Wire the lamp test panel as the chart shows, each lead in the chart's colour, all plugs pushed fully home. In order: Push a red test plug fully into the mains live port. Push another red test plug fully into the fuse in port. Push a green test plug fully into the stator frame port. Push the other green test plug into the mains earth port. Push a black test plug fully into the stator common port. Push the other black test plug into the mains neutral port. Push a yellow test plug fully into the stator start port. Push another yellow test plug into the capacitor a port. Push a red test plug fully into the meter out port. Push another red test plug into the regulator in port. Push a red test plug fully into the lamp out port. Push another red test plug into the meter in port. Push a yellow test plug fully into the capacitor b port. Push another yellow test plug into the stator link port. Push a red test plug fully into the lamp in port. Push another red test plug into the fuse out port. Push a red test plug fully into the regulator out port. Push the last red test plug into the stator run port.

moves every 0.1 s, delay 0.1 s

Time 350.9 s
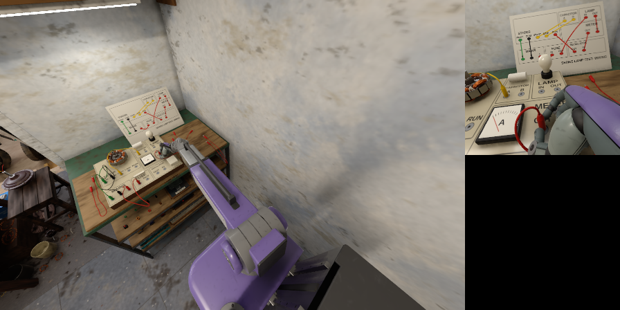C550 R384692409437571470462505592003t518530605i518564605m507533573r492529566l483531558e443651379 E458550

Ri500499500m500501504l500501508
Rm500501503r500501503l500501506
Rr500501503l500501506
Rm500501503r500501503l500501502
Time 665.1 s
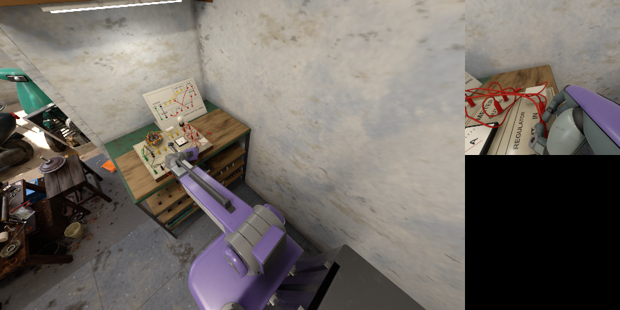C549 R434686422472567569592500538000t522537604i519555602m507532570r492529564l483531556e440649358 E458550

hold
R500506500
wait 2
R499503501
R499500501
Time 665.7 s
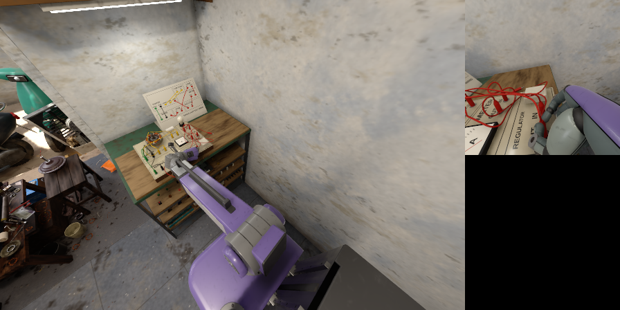C549 R434686422472567569592500538000t522537604i519555602m507532570r492529564l483531556e440649358 E458550

R499498501
R500496500t499514492i503488492
R500497500t500505497i501496497r500500499
Rt501500499i500500499r500500501
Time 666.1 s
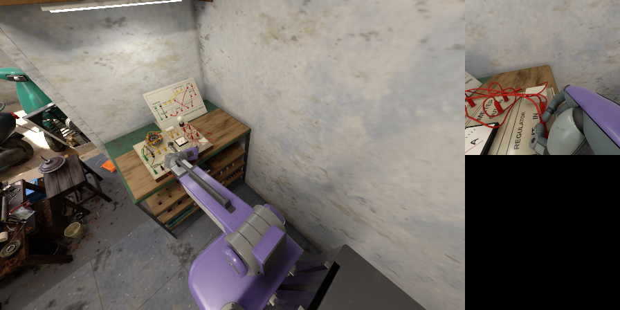C550 R435685417473567569593500537000t521537605i519556603m507532570r492529564l483531556e441647353 E458550

Rt502499499i500501499r499500500
Rt501498500i500501500r500500499
Ri500501500r500500499
Rt500496501i499503501
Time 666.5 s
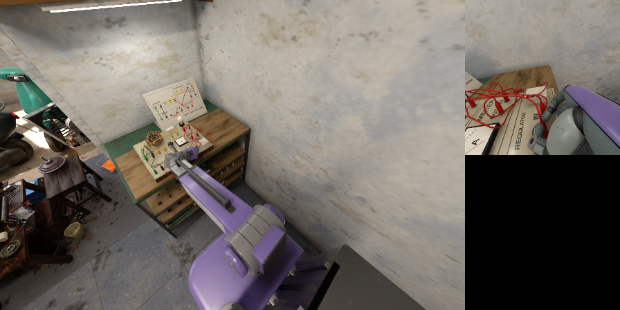C550 R435685417473567569593500537000t522535604i519557603m507532570r492529565l484531556e441647353 E458550

Rt499494501i499507502m500500504r500500503l500499503
Rt497496500m500501507r499501506l499500508
Rm499503512l499500507
Rt497501499l499502510
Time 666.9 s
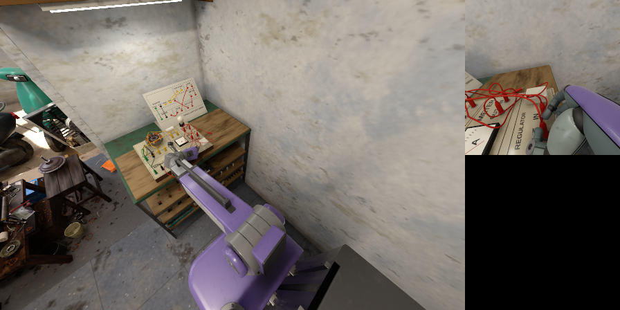C550 R435685417473567569593500537002t521530605i518563604m507532573r492529568l483530559e441647353 E458550

R502498498t498499499i499502500r500501503
R503496495m500501503r500501503
R505491490m500501503r500501503l501501503
R507487484m500501503r500501503
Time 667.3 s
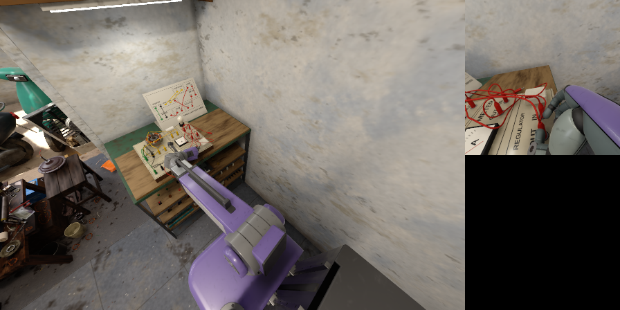C550 R436684416473567569593500537006t518529604i518566605m506535583r492531575l481532568e441646352 E458550

R508485476m500501503l501501502
R507487471r499500502
R505491479
Rm500500501
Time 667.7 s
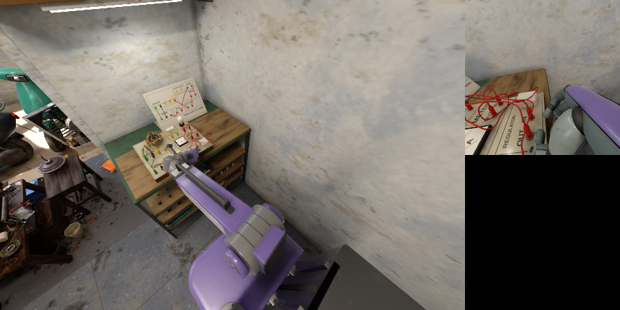C550 R438678406472567569593500537007t518529604i518566605m506536586r491531578l482532570e445642344 E458550

hold
hold
hold
R501490500
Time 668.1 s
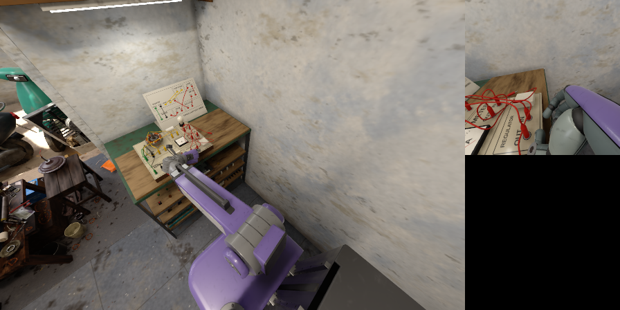C550 R438678405473567569593500537007t518529604i518566605m506536587r491531578l482532570e445641342 E458550

R501479502499499499500
R503465510497497496500
R507457522493494492500
R512462542490490489500
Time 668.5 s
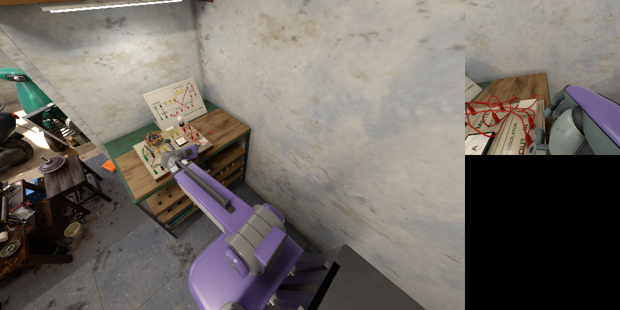C550 R439671407473569567592499539007t518529604i518566605m506536587r491531578l482532570e446635343 E458550

R516474559487486486500
R518486568485484484500
R519492570484482483500
R519497569484481483500
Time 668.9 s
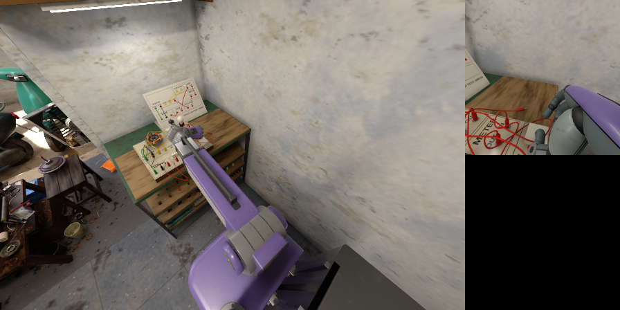C550 R444660427477584549583491555007t518529604i518566605m506536587r491531578l482532570e450621365 E458550

R519501568485479483500
R519508568485478484500
R518517565485479484500
R515533557485479485500
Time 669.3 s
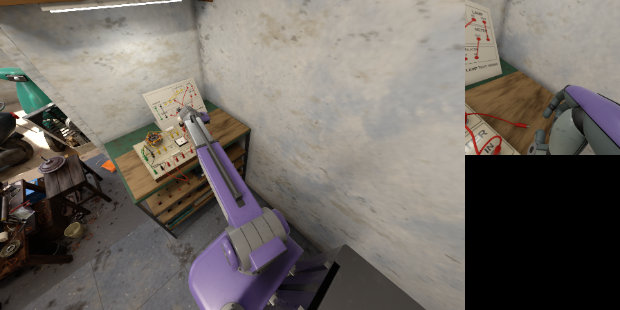C550 R453661456490598520558490580007t518529604i518566605m506536587r491531578l482532570e455616395 E458550

R512548545486480487500
R509556529489482490500
R506556517492486492500
R502544506495491495500
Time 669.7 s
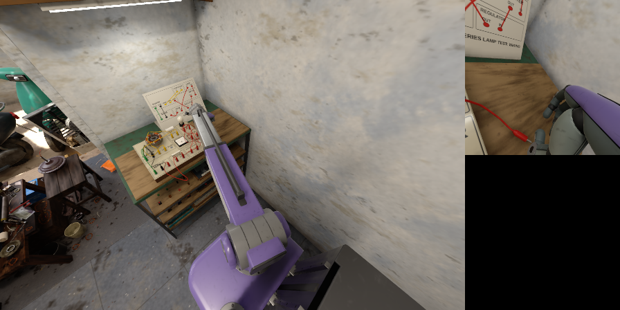C549 R459682480505600501535498594007t518529604i518566605m506536587r491531578l482532570e459628428 E458550

R501532502498495497500
R501516500
hold
hold
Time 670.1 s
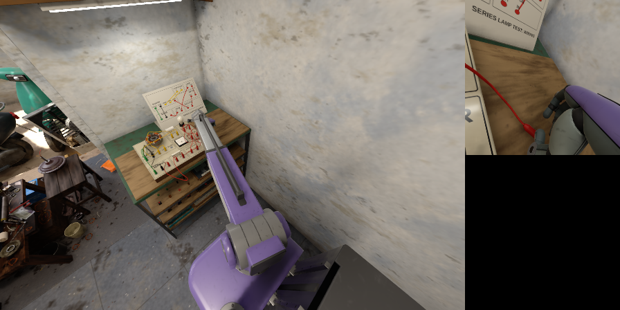C550 R458691473509600498528500596007t518529604i518566605m506536587r491531578l482532570e459638423 E458550

hold
hold
hold
R500499498
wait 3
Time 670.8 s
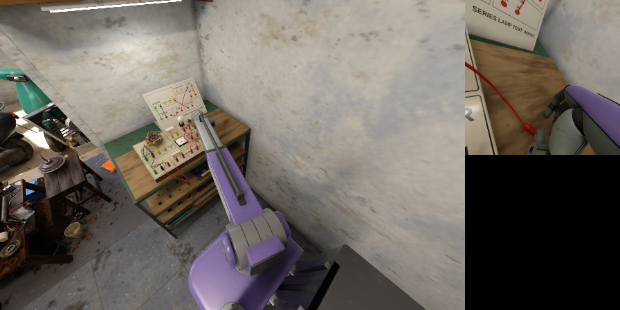C550 R458692473509600498528500596007t518529604i518566605m506536587r491531578l482532570e459638423 E458550

R501505499499501500500
R502512499499502500500
R502517499500502500500
R502516499501502500500
R501513499
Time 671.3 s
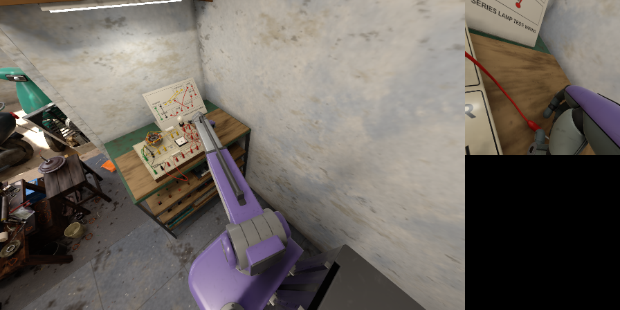C550 R458696473509600497530500595007t518529604i518566605m506536587r491531578l482532570e458642423 E458550

R501510499
R500507500
R500504500
hold
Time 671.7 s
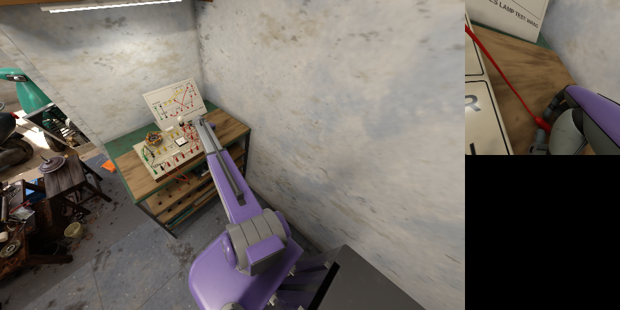C550 R458701473509600497531500595007t518529604i518566605m506536587r491531578l482532570e458646423 E458550

R500501499i500500501
Rt500502500i500499501
Rt500505500i501496500
hold
Ri501496500
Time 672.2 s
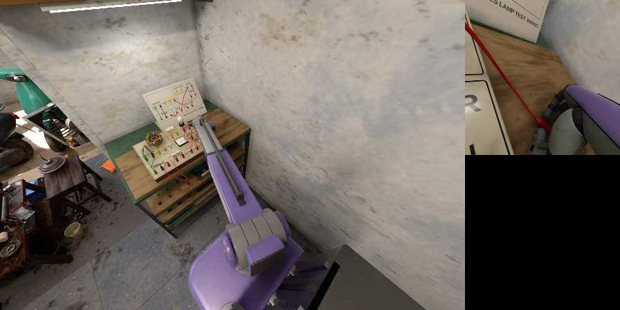C550 R458701473509600498531499595003t518532604i518564604m506536587r491531578l482532570e458646423 E458550

Rt500502500i500496500
Ri500496500
Rt500502500i500496500
Rt500503500i501496500
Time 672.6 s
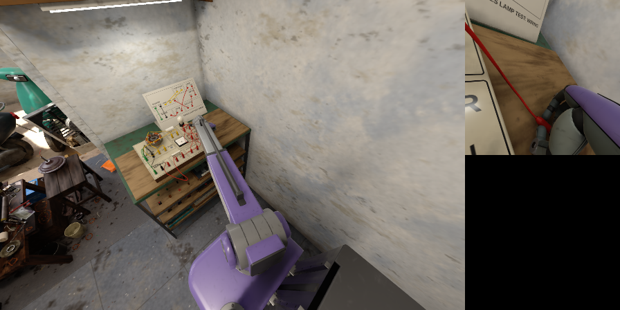C550 R458701473509600498531499595000t518535604i519560604m506536587r491531578l482532570e458646423 E458550

Rt500501500i500499500
Rt501504497i501495497m500500498r500500498l501500499
Rt501510493i502489493m500498496r501499496l501499496
Rt502514491i503486491m500498496l502499496
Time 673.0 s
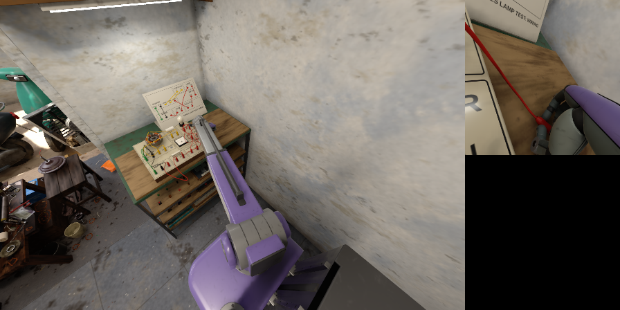C550 R458701473509600498531500595000t518536604i519559603m506536586r491531578l482532570e458646423 E458550

Rm500498496r500499496l502499496
Rt502515492i503486492m500498496r500499496l502500496
Rm500499496r500499496l501499496
Rm500499496r500499496l501499496
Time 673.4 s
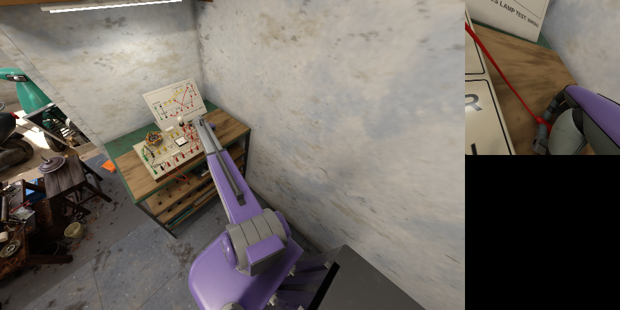C550 R458701473509600498531500595000t518538603i519557603m506533580r492530573l483531564e458646423 E458550

Rm500499496r500499496l500499496
Ri503486491m500499496r500499496
R501497499t502514491i503487491m500499496r500499496l500500498
R501492499t502513492i503488492m500499496r500499496l501501498
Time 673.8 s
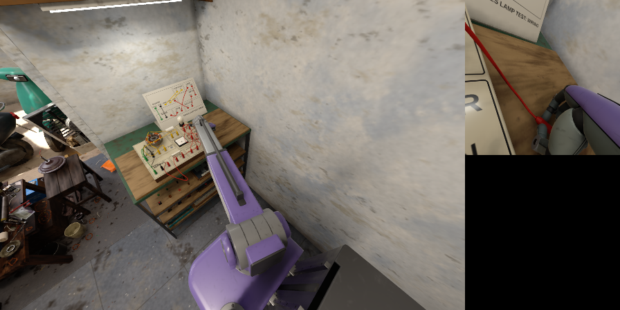C550 R458701473509600498531500595000t518538604i519557603m507532576r492528569l483530559e458646423 E458550

R504483501500496500500t501513492m500500496r500500496
R510474503500490500500t501512492l500501499
R517470504500483500500m500501498
R522470506500477500500i502489493m500501498r500501497
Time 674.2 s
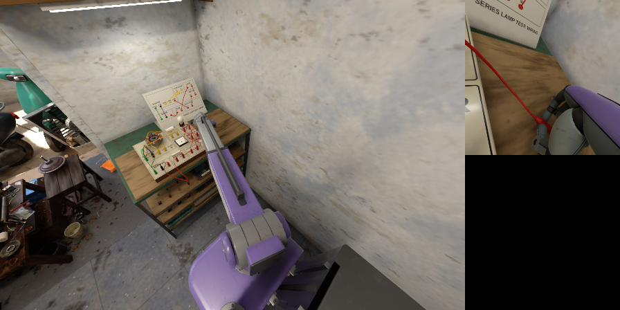C550 R460695473509600498525500597000t518538604i519557603m507532571r492528566l484531557e461641423 E458550

R525474507500474500500
R529483508500472501500
R531493509500472501500
R531504509500472501500
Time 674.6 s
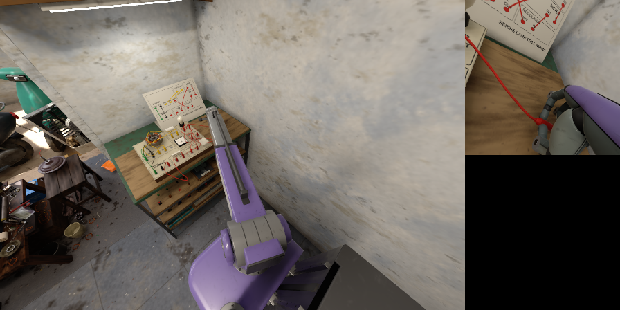C550 R471685477509600501486500599000t517538603i523557603m507533570r492529564l483531556e477633424 E458550

R528515508500472500500
R525523508500471500500
R523526509500473501500
R522525510500477501500t504511493
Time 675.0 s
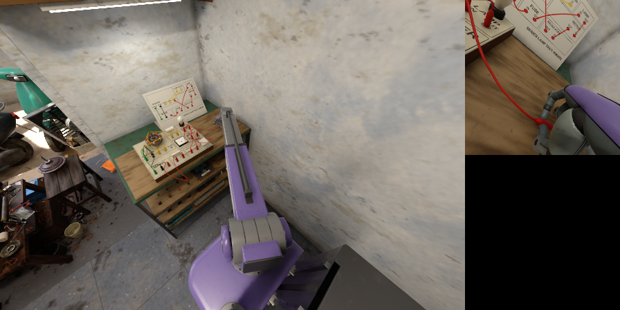C549 R481693488509600504454501589000t517538603i523557603m507533570r492529564l483531556e496639438 E458550

R520520511500484501500
R516513511500490500500
R511508508
R505504504
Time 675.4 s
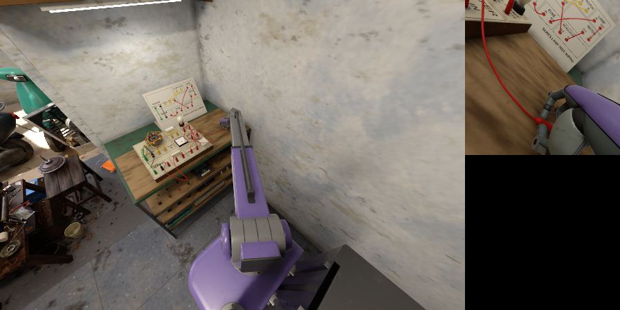C549 R489701493507600506433500574000t518538604i523557603m507533570r492529564l483531556e508646446 E458550

R502502501
hold
hold
R500499499
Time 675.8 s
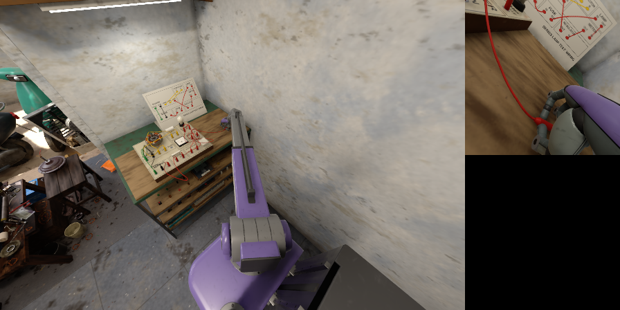C549 R490703494507600506433500574000t518538604i523557603m507533570r492529564l483531556e510648448 E458550

Rt504512492i499488492
hold
hold
Rt502510495i502492495
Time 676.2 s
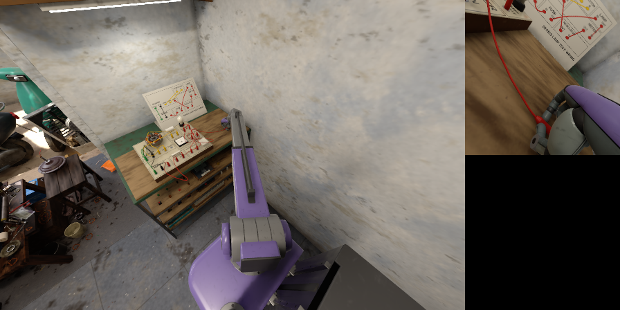C549 R490703494507600506433500574000t520537604i519557603m507533570r492529564l483531556e509648448 E458550

Rt500504498i501497498r500500499
Rt498500500i500501500r500500501l499500500
Rt499500500r499500500l499500500
Rt499499500r500500499l501500500
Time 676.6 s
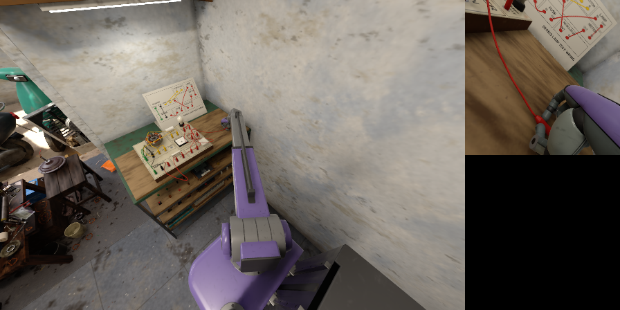C549 R490703494507600506433500574000t520537604i519559604m507533570r492529564l482531556e509648448 E458550

Ri501500500r500500499l501500500
Rt500497500i500502500
Rt499493500i499506501m500500504r500500503l500500503
Rt498492501i498507501m500502509r499501507l500500504
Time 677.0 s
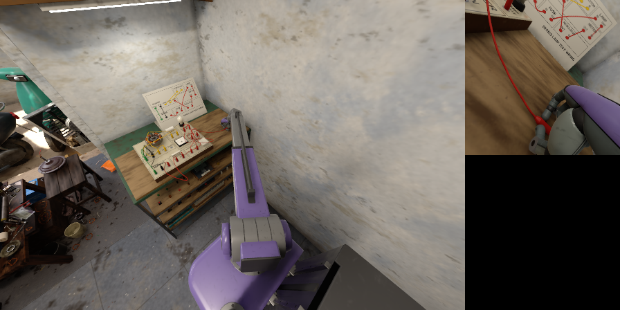C549 R490703494507600506433500574000t520535604i519560604m507533570r492529564l483531556e509648448 E458550

Rt499496500i499504501r499501505l500500506
Rt499500499m500502507l500501509
R500494499m500500507r500501503l500500506
R500487499m500501506r500501503
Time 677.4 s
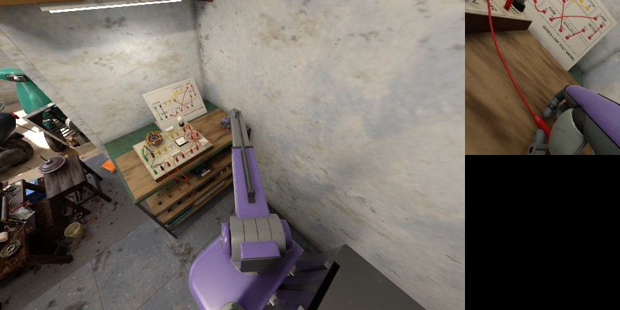C549 R490703494507600506433500574007t518529605i518566605m507535579r492530570l482531562e509648448 E458550

R500478499m499501505r500501503l500501502
R500474499r500501503l500501502
R501480499m500501502r500501503l500501502
Rl500501502
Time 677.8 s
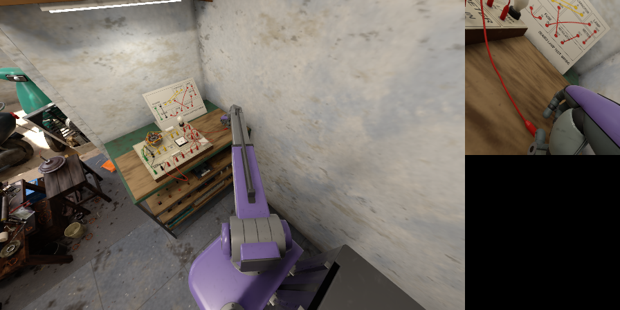C549 R490694494507600506433500574006t518530604i518566605m506535586r492531575l482532567e509642448 E458550

R500498499m500501501r500500502l500500504
R500499499l500500503
hold
R501495499
R500488499502500500500
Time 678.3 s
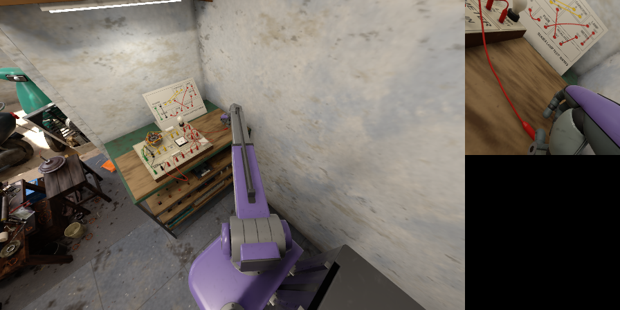C549 R490693494507600506433500574006t518530604i518566605m506536587r492532578l482532570e509640448 E458550

R500483499504502498500
R500483499507506494500
R500486499511510489500
R499490498514512484500
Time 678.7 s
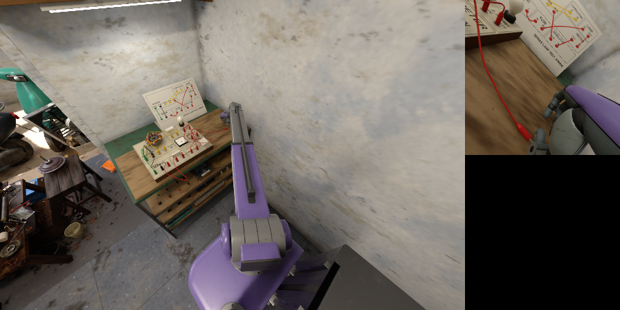C549 R490688494510599510436499577006t518530604i518566605m506536587r492532578l482532570e508636445 E458550

R499496497516513481500
R498503497516513479500
R498509497515512478500
R498511498514510479500
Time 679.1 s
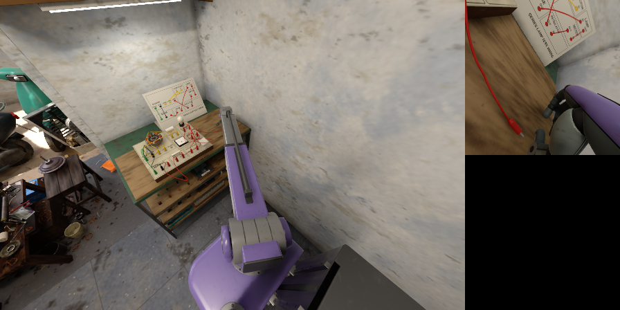C549 R492687494536590525449497586006t518530604i518566605m506536587r492532578l482532570e494638435 E458550

R499512498511507483500
R499511499507504489500
R499509499503502494500
R500505499501501497500
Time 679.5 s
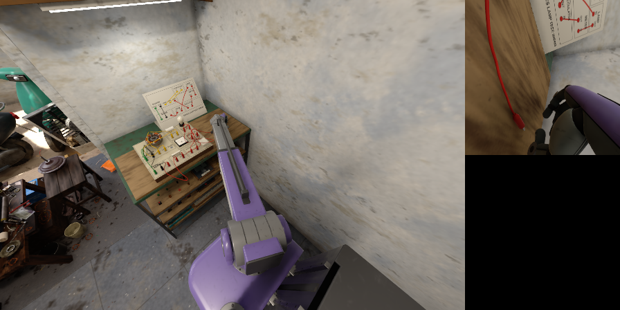C550 R491688486557576532457495590006t518530604i518566605m506536587r492532578l482532570e482646422 E458550

hold
hold
hold
R500505499500501500500
